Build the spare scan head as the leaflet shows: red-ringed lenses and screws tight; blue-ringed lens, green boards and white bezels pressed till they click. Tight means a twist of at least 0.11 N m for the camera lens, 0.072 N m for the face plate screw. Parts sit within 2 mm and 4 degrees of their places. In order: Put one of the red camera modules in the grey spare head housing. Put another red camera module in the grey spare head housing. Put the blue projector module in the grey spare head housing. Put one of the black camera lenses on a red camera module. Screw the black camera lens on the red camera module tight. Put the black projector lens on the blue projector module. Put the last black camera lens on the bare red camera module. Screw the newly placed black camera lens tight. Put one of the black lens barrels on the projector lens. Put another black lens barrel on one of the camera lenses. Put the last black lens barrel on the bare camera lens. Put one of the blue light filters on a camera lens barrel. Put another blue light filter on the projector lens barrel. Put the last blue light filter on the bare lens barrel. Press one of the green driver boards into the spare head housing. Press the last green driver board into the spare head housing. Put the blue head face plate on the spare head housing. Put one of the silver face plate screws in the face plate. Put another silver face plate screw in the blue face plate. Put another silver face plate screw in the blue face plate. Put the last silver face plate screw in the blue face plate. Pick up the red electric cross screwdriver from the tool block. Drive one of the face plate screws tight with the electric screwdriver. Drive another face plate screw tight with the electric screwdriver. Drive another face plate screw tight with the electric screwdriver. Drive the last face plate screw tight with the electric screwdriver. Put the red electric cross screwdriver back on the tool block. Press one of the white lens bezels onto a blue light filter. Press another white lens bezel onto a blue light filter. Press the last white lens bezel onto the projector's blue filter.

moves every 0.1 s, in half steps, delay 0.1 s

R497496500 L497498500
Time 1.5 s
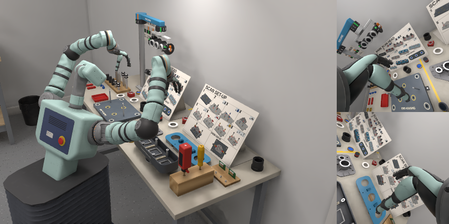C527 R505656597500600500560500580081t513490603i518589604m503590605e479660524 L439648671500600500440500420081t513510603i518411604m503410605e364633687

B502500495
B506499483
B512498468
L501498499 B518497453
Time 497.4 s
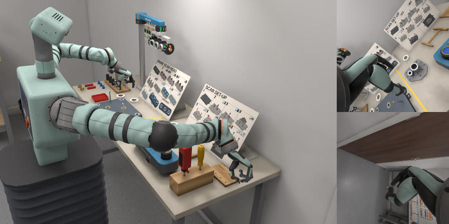C527 R565687473486587452596500472000t515529590i515547591m506537558e496626452 L446667645500600501409500458040t513497605i513425605m506463562e353621656

R500548500e504566496 L500548500e504546504
R500540500e504556496 L499542501499500501500e504540504
R497534497e504548496 L497534500e504534504
R496532498500500500500e504544496 L496530498e504530504
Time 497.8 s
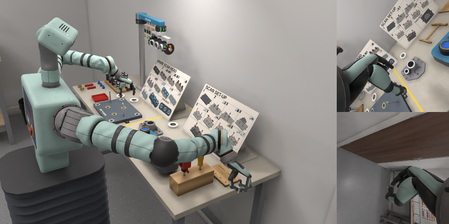C527 R566698474486587452596500472000t515529590i515547591m506537558e497639450 L446679645499600500409499458040t513497605i513425605m506463562e354630657

R496532498e506544497 L496530498e504530504
R497536500e506550497 L499536499e506536503
R500534500e506548497 L500536500e504534504
R499530499e506544497 L500532500e504532504
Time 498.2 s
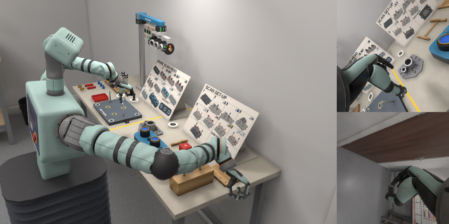C527 R565706474486587452596500472000t515529590i515547591m506537558e498650449 L446687645499600500409499458040t513497605i513425605m506463562e354637658

R497528500e504542496 L497528500e503528503
R496526498e504544496 L496528498501500499500e503526503
R496520498e505542493 L496522498e501524501
Re505532493 L496508498e500514500
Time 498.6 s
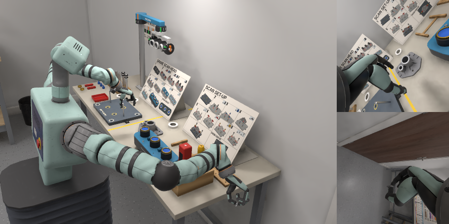C527 R565713474486587452596500472000t515529590i515547591m506537558e498659447 L446694645499600500409499458040t513497605i513425605m506463562e354643658

L497498497
R499494499
hold
hold
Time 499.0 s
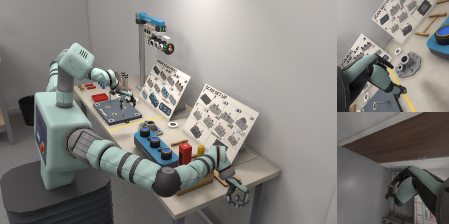C527 R566714474486587452596500472000t515529590i515547591m506537558e499662446 L446695645499600501409500458040t513497605i513425605m506463562e354644658

R497498500501498499500
R498494504504488499500
R497484508507474499500
R491468519510458499500
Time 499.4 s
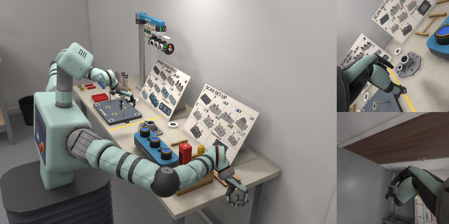C527 R565714474488587453597500476000t515529590i515547591m506537558e498662445 L446696645499600500409500458040t513497605i513425605m506463562e354644658

R487454536513446499500
R482442554514442501500
R480436567515444502500
R478434577514446503500
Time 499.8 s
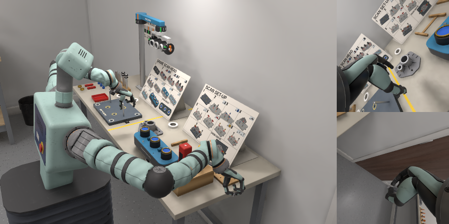C527 R563705482505591459599500514000t515529590i515547591m506537558e493655437 L446695645499600500409500458040t513497605i513425605m506463562e354644658

R474436581513448505500
R469440582514450506500
R468444584514450506500
R461452585511450509500
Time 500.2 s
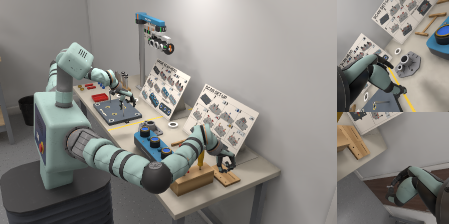C527 R558691500516595473586500552000t515529590i515547591m506537558e492650436 L446696645499600500409500458040t513497605i513425605m506463562e354644658

R457460586511450509500
R449470587509448510500
R442480585508448512500
R438490584508446512500
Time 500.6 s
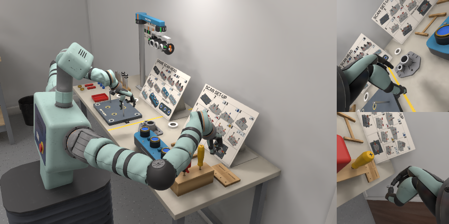C527 R549683520518597486560500580000t515529590i515547591m506537558e496651441 L446696645499600500409500458040t513497605i513425605m506463562e354644658

R436500581508446515500
R432508576506446516500
R426516573505444514500
R422522569502444514500
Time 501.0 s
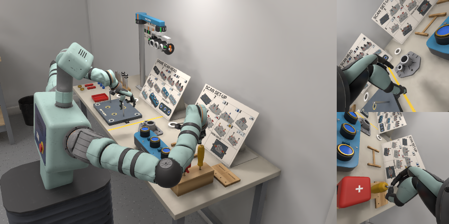C527 R534683538512599497523500597000t515529590i515547591m506537558e501656449 L446696645499600500409500458040t513497605i513425605m506463562e354644658

R421526564501446516500
R419530560501454513500
R417532557501464510500
R414534551500480506500
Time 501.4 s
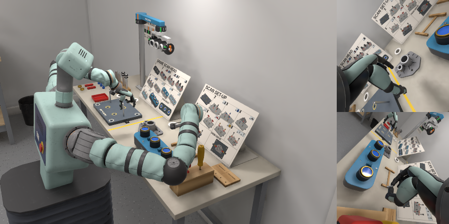C527 R517690552502600500483500599000t515529590i515547591m506537558e505664461 L446696645499600500409500458040t513497605i513425605m506463562e354644658

R413534547
R412538540
R415546532
R433554521
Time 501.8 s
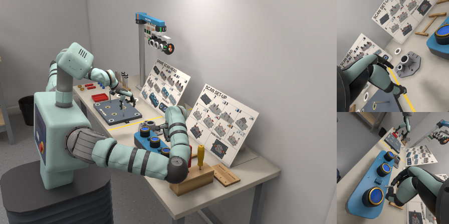C527 R497698563500600500475500597000t515529590i515547591m506537558e507670470 L446696645499600500409500458040t513497605i513425605m506463562e354644658

R453558511
R476552503
R493538498
R499518496
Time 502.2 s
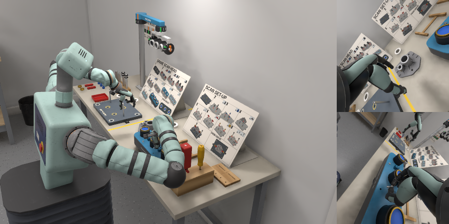C527 R487711566500600500475500597000t515529590i515547591m506537558e505678473 L446696645499600500409500458040t513497605i513425605m506463562e354644658

hold
R499498499
hold
hold
R505500493
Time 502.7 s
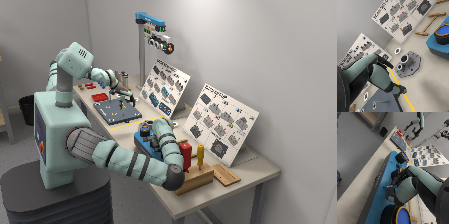C527 R487714566500600500475500597000t515529590i515547591m506537558e504680472 L446696645499600500409500458040t513497605i513425605m506463562e354644658

R506504489
R502506493
R499504499
R496502501
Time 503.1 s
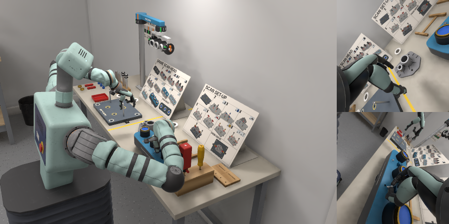C527 R487715565500600500475500597000t515529590i515547591m506537558e504680471 L446696645499600500409500458040t513497605i513425605m506463562e354644658

R496502501
R497502500
R497502500
R496500501
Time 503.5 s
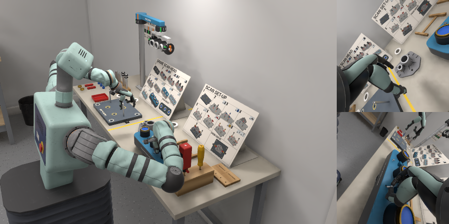C527 R487716566500600500475500597000t515529590i515547591m506537558e504681472 L446696645499600500409500458040t513497605i513425605m506463562e354644658

R496500501
R497502500
R497502500e494510503
R496500498
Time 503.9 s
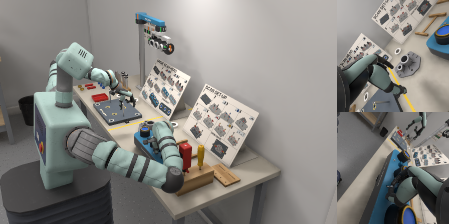C527 R486717566500600500475500597000t515529590i516547591m506537558e504682472 L446696645499600500409500458040t513497605i513425605m506463562e354644658

R494498497
R492498497
R492498497
R493498495 L499496499
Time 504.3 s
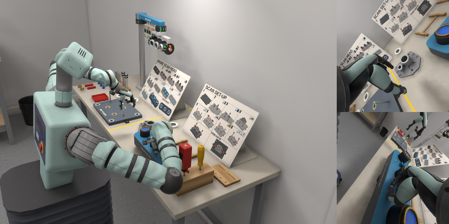C527 R485717566500600500475500597000t515529590i516547591m506537558e503683472 L446696645499600500409500458040t513497605i513425605m506463562e354644658

R493496495
hold
R499498499
R501498499t500501500i500499500
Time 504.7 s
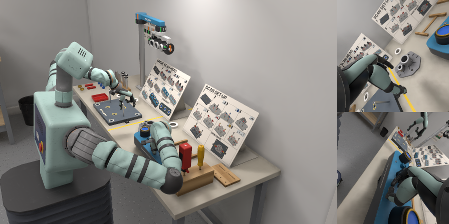C527 R484717565500600500475500597000t515530589i516546591m506537558e503683472 L446696645499600500409500458040t513497605i513425605m506463562e354644658

R501498499t500501501i500502501m500500505
R501498499i500500501m500500504
Rt500501500i500499500m500500502
Ri500498499m500500498
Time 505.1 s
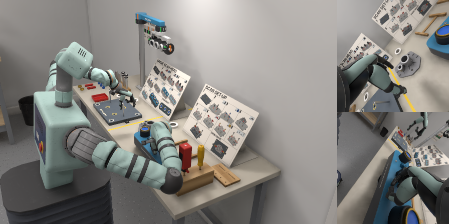C527 R485717565500600500475500597000t515531590i516547591m506536561e503683472 L446696645499600500409500458040t513497605i513425605m506463562e354644658

Rt500500499i500500499m500500498
Rt499497500i499504500m500500501
Rt500494501i499508501
Rt500493501i499508501
